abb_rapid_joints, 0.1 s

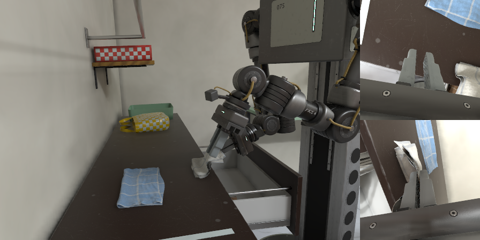R joints -6 -4 -61 93 70 -16 -92, 430 -40 874, 93 -12 -36, 34 -11 93, 3. L joints 13 -8 -9 108 -18 -94 13, 547 114 940, 44 -15 -88, -24 -97 4, 14. Torso joints 861. Base. Camera 896 662 1162, -42 -89 -20, -90 43 -4
T_ROB_R: MoveAbsJ [-5.8,-4.1,-60.6,93.0,69.9,-15.6,-92.5], vmax, fine, tool0;
T_ROB_R: g_MoveTo 3.1;
T_ROB_L: MoveAbsJ [13.0,-7.9,-8.6,107.7,-18.3,-94.3,13.3], vmax, fine, tool0;
T_ROB_L: g_MoveTo 13.5;
Set_torso [860.6];
Set_base [0.0,0.0,0.0];

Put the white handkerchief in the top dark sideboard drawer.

T_ROB_R: MoveAbsJ [-9.7,-2.4,-57.2,104.0,69.7,-19.3,-99.9], vmax, fine, tool0;
T_ROB_R: g_MoveTo 3.5;
T_ROB_L: MoveAbsJ [12.9,-7.9,-8.6,107.7,-18.3,-94.2,13.4], vmax, fine, tool0;
